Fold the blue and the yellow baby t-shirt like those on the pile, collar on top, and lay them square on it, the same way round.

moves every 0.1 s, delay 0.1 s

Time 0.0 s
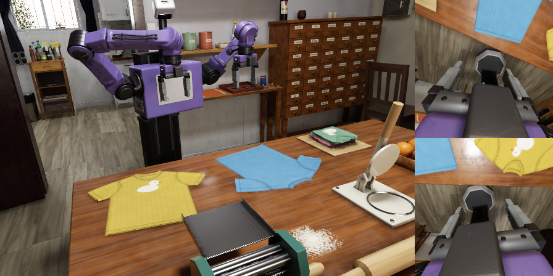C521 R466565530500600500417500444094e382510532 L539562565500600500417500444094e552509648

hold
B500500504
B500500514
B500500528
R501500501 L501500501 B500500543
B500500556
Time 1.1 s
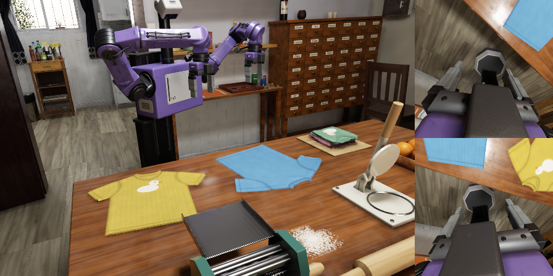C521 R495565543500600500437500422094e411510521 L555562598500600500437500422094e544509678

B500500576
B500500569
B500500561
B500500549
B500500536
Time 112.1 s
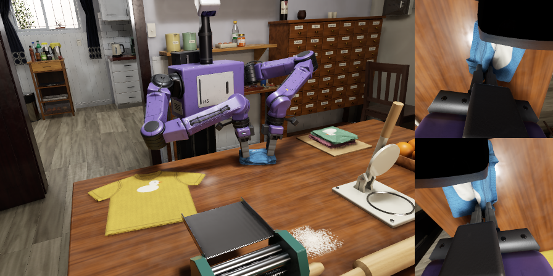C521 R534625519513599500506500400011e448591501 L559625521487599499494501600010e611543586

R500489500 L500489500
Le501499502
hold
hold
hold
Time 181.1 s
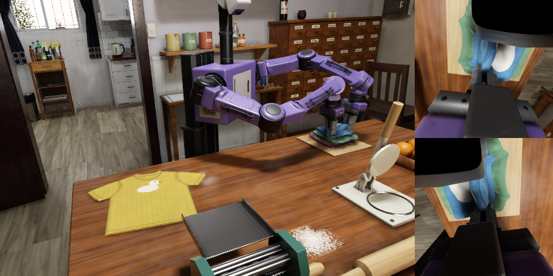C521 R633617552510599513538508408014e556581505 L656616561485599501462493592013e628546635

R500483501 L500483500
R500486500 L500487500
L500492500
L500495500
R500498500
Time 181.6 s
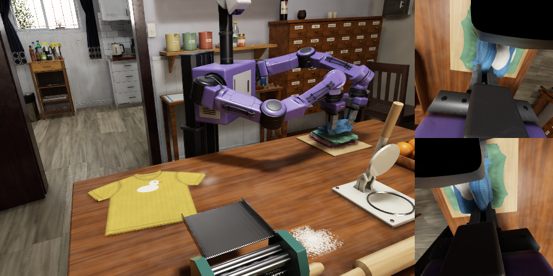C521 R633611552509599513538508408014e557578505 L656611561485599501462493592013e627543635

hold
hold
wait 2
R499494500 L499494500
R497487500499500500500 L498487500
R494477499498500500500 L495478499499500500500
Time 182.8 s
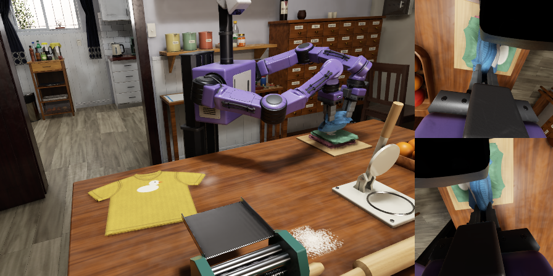C521 R629601551510599510538505408014e557572502 L651601560486599500462495592013e626537637

R462492488498500500500 L462492488498500499500
R457494486 L457494486
R454496485498500500500 L454496485
R453498485498500500500 L454497486498500500500
R453500486 L454500486e497493498
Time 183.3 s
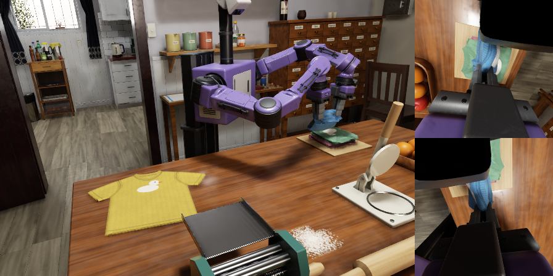C521 R614598547511599507538503408014e550573492 L637598556487599498462497592013e625534639

R454501487499500500500 L454501487e498495497
R454504488499500500500 L453504488499500500500
R454506488 L454506488
R455508489 L455508489499500500500
R456510490499500500500 L457510489499500500500
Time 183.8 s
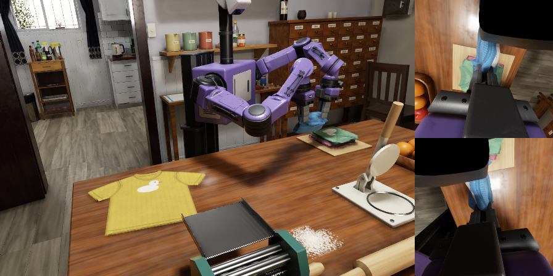C521 R597599542512599506538501408014e539576482 L620599552488599496462499592013e624531637

R460512491 L461512491
R465515493 L465515493
R469522494499500501500 L469522495499500500500e501505490
R473529496 L473530496e503510489
R478537497 L478537497e504514488
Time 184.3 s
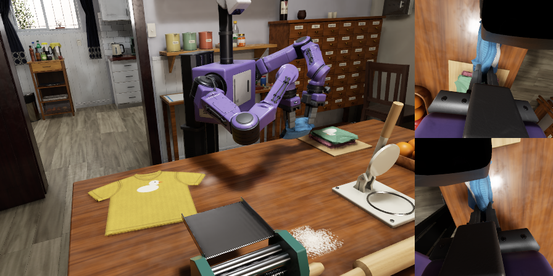C521 R582604539512599505538500408014e528580476 L605604549488599495462499592013e623530633

R484540496 L484541496e504516486
R492542493 L492542493e504519484
R499541488 L499541489e504521482
R504537485 L505537485e503522480
R507533482 L507533483
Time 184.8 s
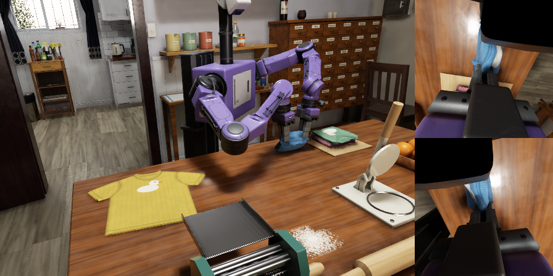C521 R578619537511599505539500408014e519588475 L601619546487599495462499592013e624536627

R507526484 L507526484
R506520486 L506519486
R503512491 L504512491
R502506495
hold
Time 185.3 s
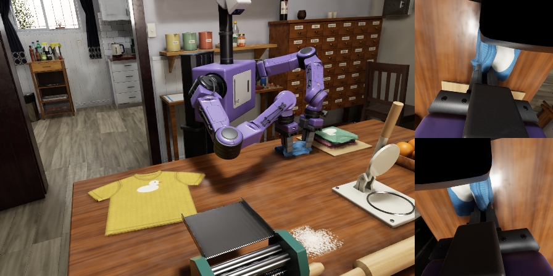C521 R580628532511599505539500408014e513592474 L603628541487599495462500592013e624542621

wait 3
R500501500 L500501500
R500503500 L501503500
R500505500 L501505500
R500507500 L501507500
R500507500 L500508500
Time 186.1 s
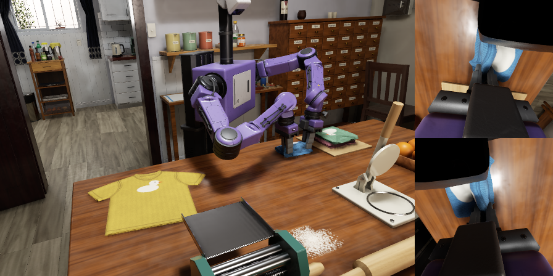C521 R580629531511599505539500408014e513592474 L603629541488599495462500592013e624543620

R500508500 L500508500
R499507500 L500508501
R500507500 L500507501
R500498500 L501499500
hold
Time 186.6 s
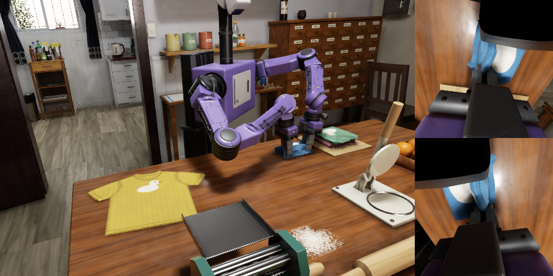C521 R580631531512599505538500408014e512593475 L603631541487599495462500592013e624544620

hold
L500500500
hold
R500500500
L500501501
R500502500
L500502501
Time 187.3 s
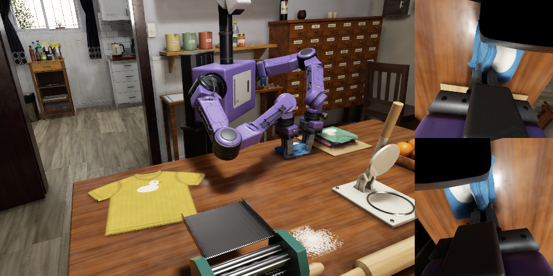C521 R580630531511599505539500408014e512593475 L603630541488599495462500592013e624543620

R500502500
L500502500
L500502500
R500502500 L500503500
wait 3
R501502499503500501500 L500502500502500500500
R501502499506500502500 L500502500503500501500
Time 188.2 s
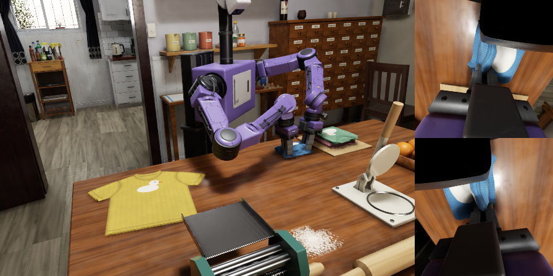C521 R580631531512599505538500408014e512593475 L603630541488599495462500592013e624543620

R501503499509500504500 L500502500505500501500
R500503500511500505500 L500503500505500502500
R500503500511500505500 L500503500506500502500
R500502500511500505500 L500503501505500502500
hold
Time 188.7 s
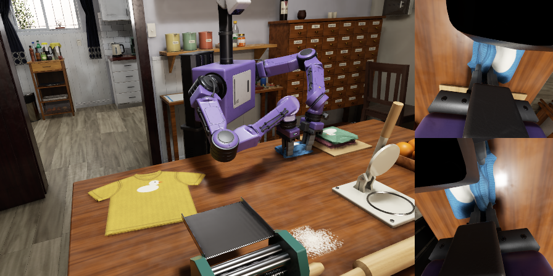C521 R580631531508599515538511408014e510595475 L603630541486599499462495592013e623544617

hold
R500502500503500501500
hold
hold
hold
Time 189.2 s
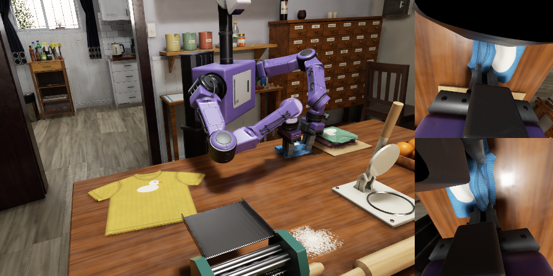C521 R580631531505597522538518409014e509596475 L603630541485599502462492592013e623544616

hold
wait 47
R500503500499500500510 L500503500500501500510
R500504500497500500505 L500504500500501500505
hold
hold
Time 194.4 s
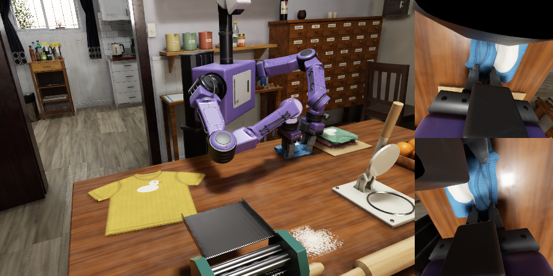C521 R580631531505598521538518409020e508596475 L603631541485599502462492592022e623544616

R500502501499500500500
hold
hold
hold
hold
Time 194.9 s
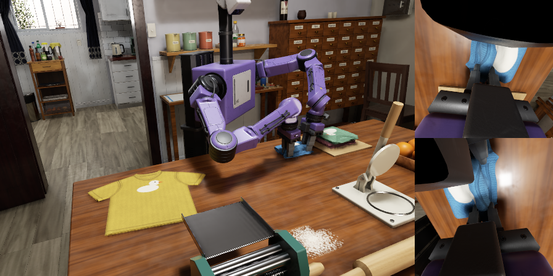C521 R580631531506598519538516409021e509596475 L603631541485599502462492592020e623544616

hold
R501500500 L501500500
hold
hold
R500501500 L500501500
R500500500 L500500500
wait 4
R500502500499500499506 L500502500499500499506
R500504500498500499500 L500504500
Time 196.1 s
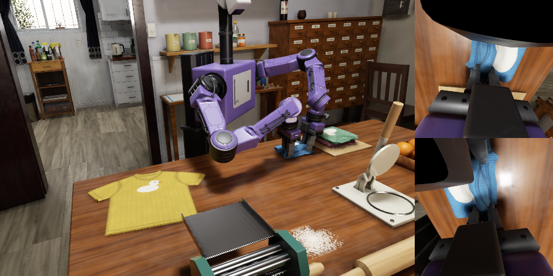C521 R580631531506598519538516409024e509595475 L603630541485599502462492592020e623544616

hold
L500503501499500499500
R500503500499500500500
hold
hold
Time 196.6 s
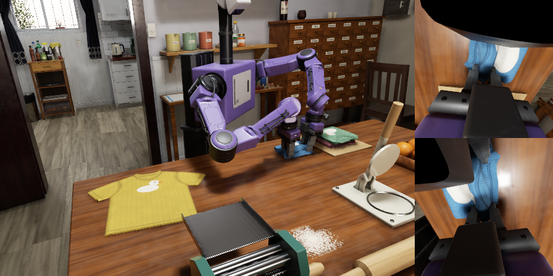C521 R580631531507598517538513409026e509595475 L603631541486599501462494592026e623544616

hold
hold
hold
R500500500500500500500 L500500500
hold
hold
hold
R500500500 L500500500
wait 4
R500502500499500500509 L500502500499500500509
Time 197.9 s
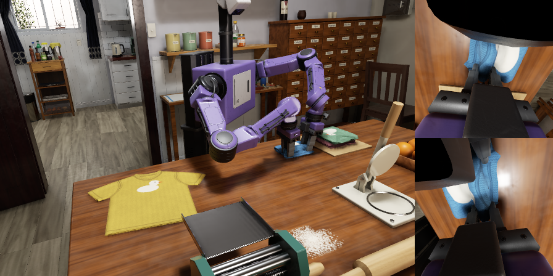C521 R580631531507598517538513409027e509595475 L603631541486599501462494592026e623543617

R501504500498500500500 L500504500
hold
R501503500498500500500
hold
hold
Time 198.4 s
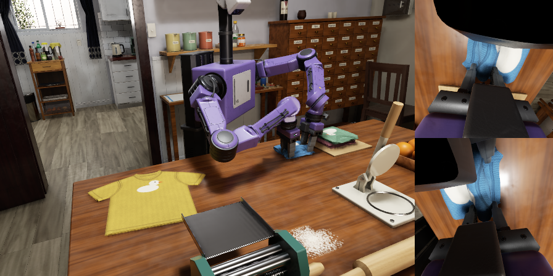C521 R580631531507599515538511408035e510595475 L603631541486599500462495592035e623544617

R500503500500500500500
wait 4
R501500500 L501500500
hold
hold
R500501500 L500501500
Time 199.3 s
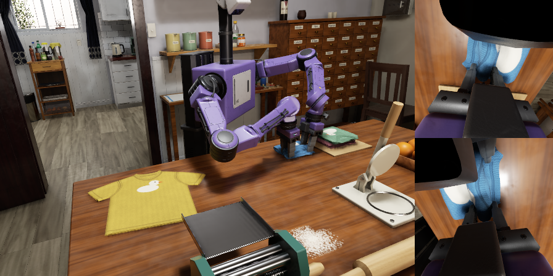C521 R580631531508599515538510408035e510595475 L603631541486599500462495592035e623543617

hold
R500500500 L500500500
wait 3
R500502500499500500509 L500502500499500500509
R500504500498500499500 L500503500499500499500
L500504500
hold
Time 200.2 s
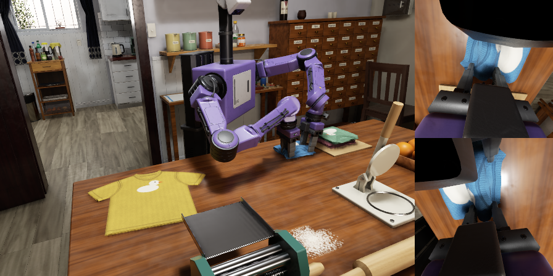C521 R580631531508599514538510408036e510595475 L603631541486599499462495592043e623543617

hold
hold
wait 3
R501500500 L501500500
hold
hold
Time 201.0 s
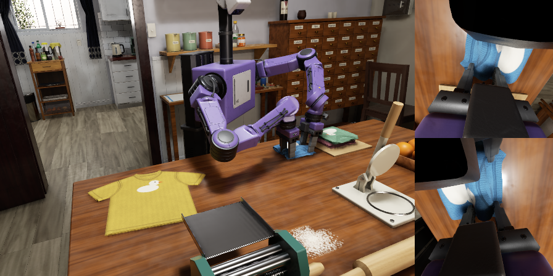C521 R580631531509599513539509408044e510595475 L603631541487599499462496592043e623543617

L500501500
R500500500 L500500500
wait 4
R500502500499500500509 L500502500500500500509
R500503500 L499503500
L499504500
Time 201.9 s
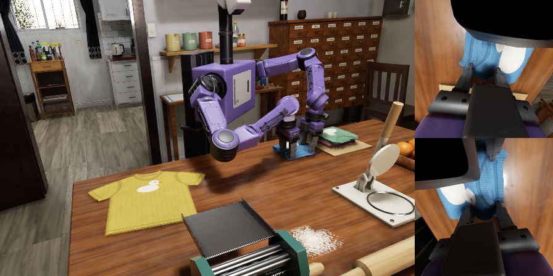C521 R580631531509599513539508408053e510594475 L604631541487599499462496592052e623543617

R500503500
hold
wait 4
R500500500500500500500 L500500500
hold
hold
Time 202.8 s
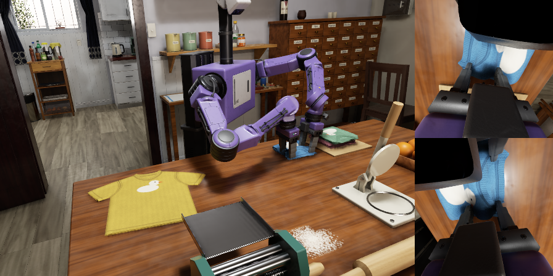C521 R580631531509599512538507408053e510594475 L603631541487599499462496592052e623543617

L500501500
R500500500 L500500500
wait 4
R500500500 L500500500
hold
hold
hold
R500502500500500500507 L499502500500500500507
R501504500 L499504500499500500500
hold
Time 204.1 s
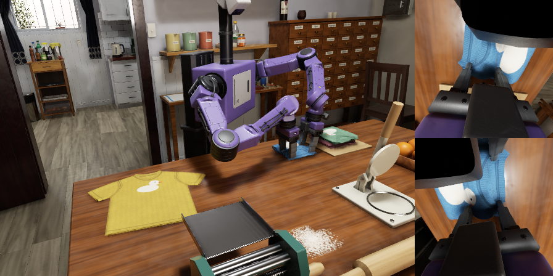C521 R580631531509599512538508408060e511594475 L604630541487599499462496592059e623543617

hold
hold
hold
R500502500500500500500
hold
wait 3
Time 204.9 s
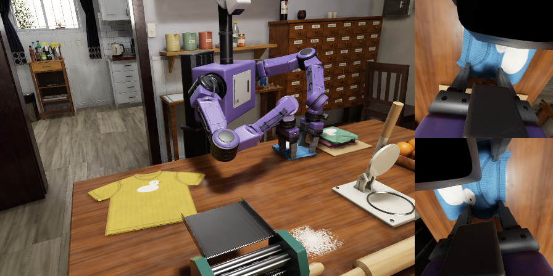C521 R580631531509599511538507408060e511594475 L603631541487599498462497592059e624543618

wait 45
R500500500 L500500500
hold
hold
hold
R500500500 L500500500
hold
hold
hold
hold
R500500500 L500500500
hold
hold
hold
R500502500500500500508 L500502500500500500508
R500504500499500500500 L500504500
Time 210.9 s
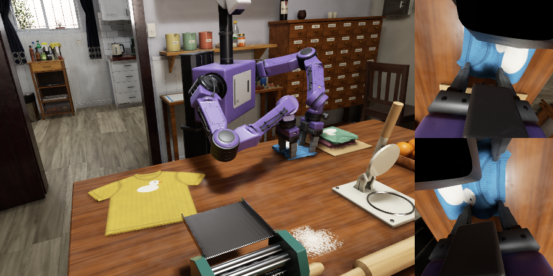C521 R580631531509599512538507408060e511594475 L603630541487599498462497592059e623543618

hold
hold
L500503500
hold
hold
hold
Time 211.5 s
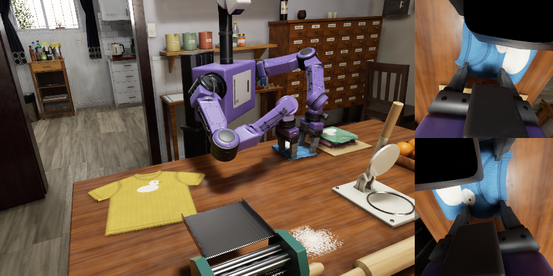C521 R580632531509599510538506408068e511594475 L603631541487599498462497592067e623543618

hold
R501502499501500498500
R500502499502500495500
R500502499503500493500
R500501500504500492500
R500501500504500492500
R500501500504500493500
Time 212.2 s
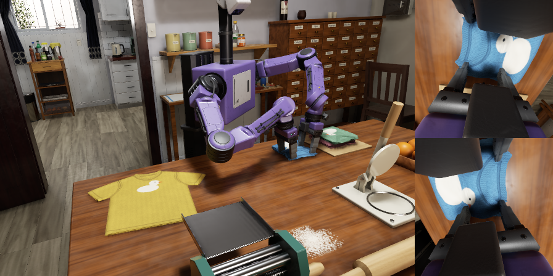C521 R580631531516598513539506408068e507595475 L603631541487599498462497592067e623543618

R500501499503500495500
hold
hold
R501502500
hold
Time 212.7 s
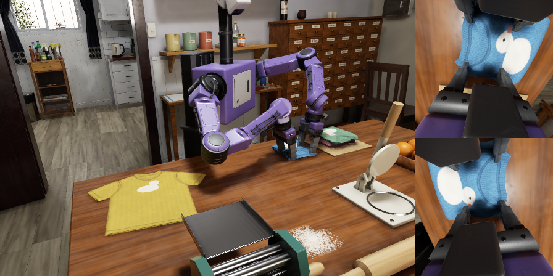C521 R580631531522596515539506408068e502596474 L603631541487599498462497592067e623543618

hold
R501502498500500500510
R502502496
R502502495
hold
hold
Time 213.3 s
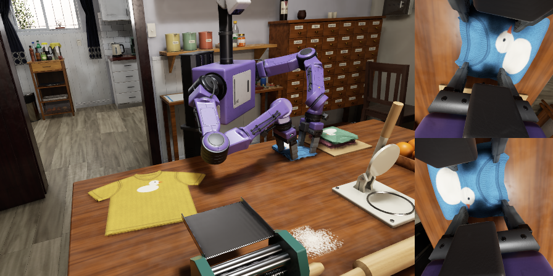C521 R580631531522596515539506408078e502596474 L603631541487599498462497592067e623543618

hold
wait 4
R501497499 L500497500
R500492499 L500492500
R500487499 L500487500
R500484500 L500484500
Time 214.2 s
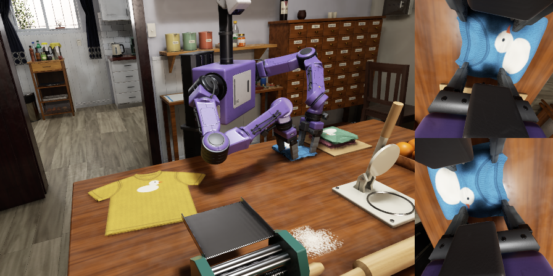C521 R581630530522596515539506408078e502596474 L603630541487599498462497592067e623542618

R500487501
R500492501 L500492500
hold
L500499500
hold
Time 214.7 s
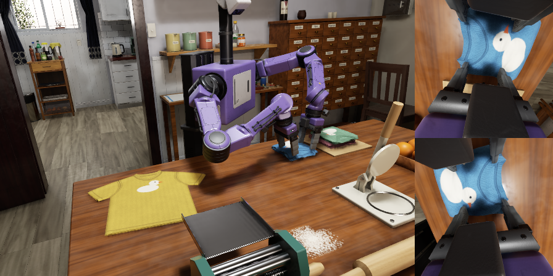C521 R581626530522596515539506408078e504594473 L603626541487599498462497592067e623540618

hold
hold
R502498496500500504460 L502498496502500501467
R505495492499500507460 L505495491503500501500
R507493489499500511460 L508494486505500502500
R508493488499500512486 L508493485505500502500
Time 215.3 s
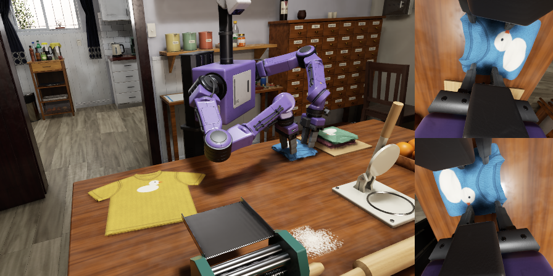C521 R581626529518597515539507408038e505594473 L604625539486599500462495592034e623540617

R505494491 L506495488504500502500
hold
R501498498
hold
hold
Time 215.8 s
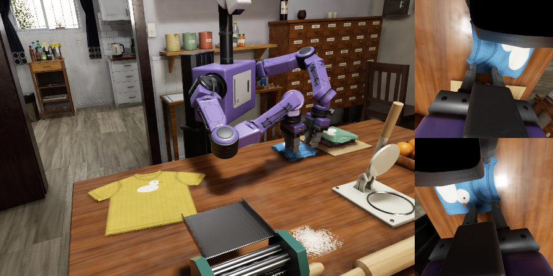C521 R583624526509598515538511408035e510591473 L606624536484599504462490592034e621541612

hold
R499500498499500500471 L499499503500497500540
R497499495 L498497505499493499540
R495498492499500501500 L496494509498488499540
R494498489 L494492512497484498527e503487519
R493498487 L492491515497480498500
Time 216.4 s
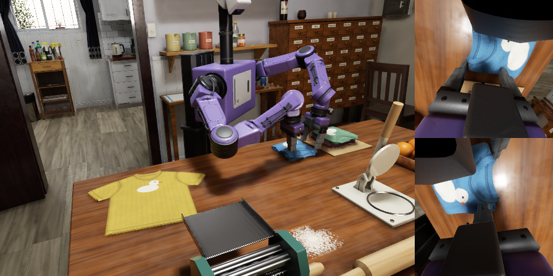C521 R582624525509599514538510408001e510590472 L605623537485599502457491590076e621539614

R492498486 L490491516496477497500
R492498487500500501500 L490491516496475497500
R493498488 L489493516496474497500
R495499490499500501500 L489495515496474498500
R497500491499500501500 L490497514496474498500e495480515
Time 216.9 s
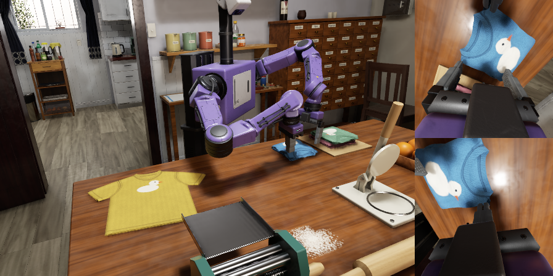C521 R580623520508599514538510408001e506588471 L602620542489599493433497574094e621532622

R498500493498500502500 L489499513497474499500
R498501494497500502500 L488500512497474500500
R498502495 L487500511498474500500
R498502496497500501500 L487500510498474500500
R499502496497500501500 L487500508498474500500
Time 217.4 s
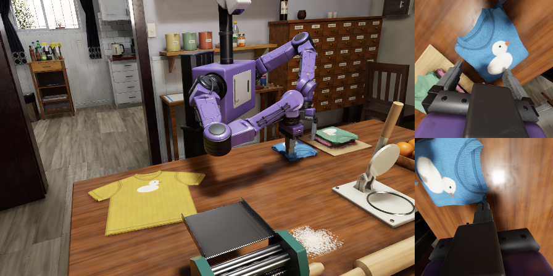C521 R579623518506599512538509408001e505587470 L598619547494599486412501547094e618524626

R499502497497500502500 L487501507498474500500
R499503498497500502500 L487502506498473500500e483479494
R499504498497499502500 L488502506498473500500e481479492
R500504499497499502500 L488502505498473500500
R500504499496500502500 L489503504498474501500
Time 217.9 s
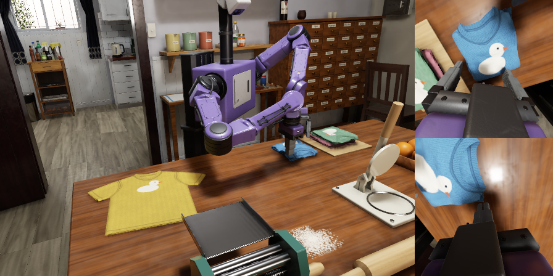C521 R578624516503600508538506408001e506586470 L593620550500598482401502514094e612515625

R500506500496500502500 L490505502498474501500
R500507500495500502500 L490508501499474501500
R500507500495500503500 L491509500499475501500
R500507501495500503500 L492511500499477501500
R500506501496500502500 L494510500499481501500e482493482
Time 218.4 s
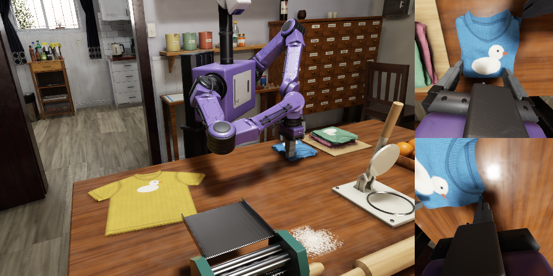C521 R578627516500600503538502408001e508585470 L589622551505598481402501480094e602508618

R500506501 L495508500499485501500
R500504501498500501500 L497505500
R500502500
hold
hold
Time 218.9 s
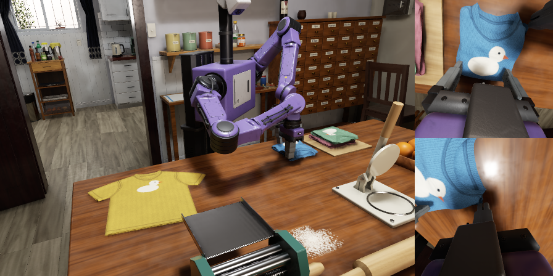C521 R578629516498600499538500408001e510585471 L587625551508598481408500462094e597506613

hold
R500501501 L500502500
R500502501 L499504499
R501504501 L499507499
R501506500501500499500 L499509499
R501508501 L499511500
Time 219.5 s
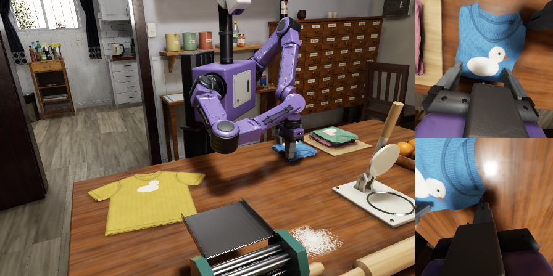C521 R578629517498600499538500408001e511585471 L587626551508598481408500462094e597506612

R501509502 L500512500
R501509503 L500511500
R501507503 L500509500
hold
R500502501
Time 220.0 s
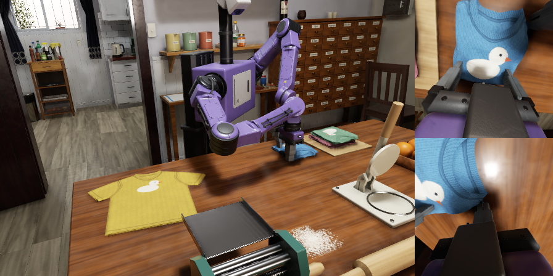C521 R579632517499600500538500408001e510587471 L587630551508598481408500462094e595508609

hold
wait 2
R500502500 L500502500
L500503500
hold
hold
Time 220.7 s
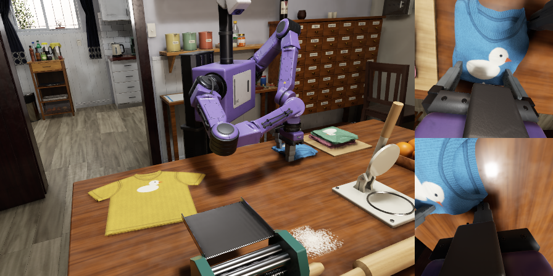C521 R579632517499600500538500408001e510587471 L587630551508598481408500462094e595508608

R501502499
R501502498
R502502497
R503501495
R504501494
R504501492
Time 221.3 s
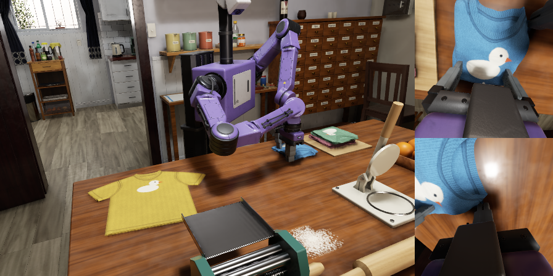C521 R579632517499600500538500408002e510587471 L587631551508598481408500462093e595508608

R505501492
R505501492
R505501493
R504500494
hold
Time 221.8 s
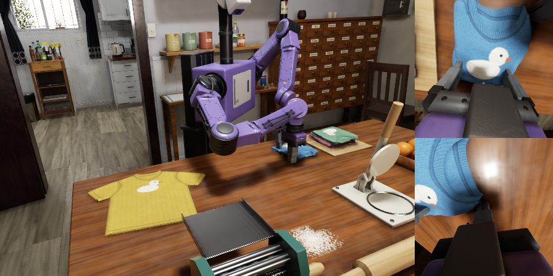C521 R580633514499600500538500408001e510587471 L587631551508598481408500462093e595508608

R501500497
hold
hold
hold
R502494499501497501540
